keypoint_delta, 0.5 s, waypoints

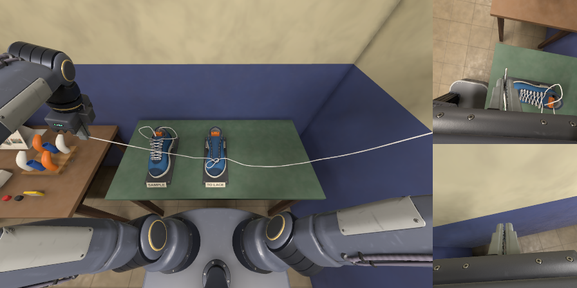R 634 170 232, 64 77 -9, -14 0 -99, 3. L -419 353 293, -33 94 -3, -9 0 100, 4. Base. Head 0 54. Camera 803, 0 81 59, 100 0 0

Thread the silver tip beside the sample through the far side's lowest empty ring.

R500500500500500496501500505 L417424475456479487456479496
